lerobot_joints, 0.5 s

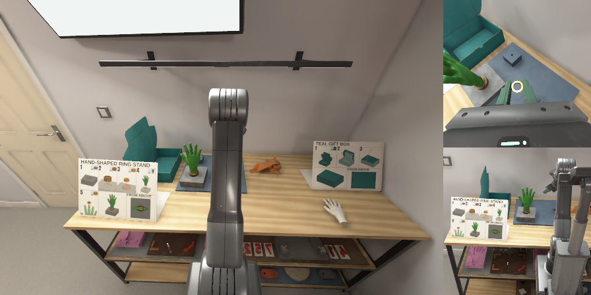R joints 1 41 69 42 47 109, 711 45 218, 46 48 -75, 73 -69 0, 24. Torso joints 509. Base. Camera -78 2 722, 84 2 -54, 2 -100 0
{"j1.pos": 1.4, "j2.pos": 40.7, "j3.pos": 69.4, "j4.pos": 41.8, "j5.pos": 47.4, "j6.pos": 109.1, "grip.pos": 21, "t1.pos": 508.8, "forward.pos": 0.0, "left.pos": 0.0, "turn_left.pos": 0.0}

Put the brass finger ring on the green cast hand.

{"j1.pos": -5.2, "j2.pos": 32.8, "j3.pos": 65.7, "j4.pos": 37.2, "j5.pos": 58.1, "j6.pos": 115.9, "grip.pos": 0, "t1.pos": 508.8, "forward.pos": 0.0, "left.pos": 0.0, "turn_left.pos": 0.0}
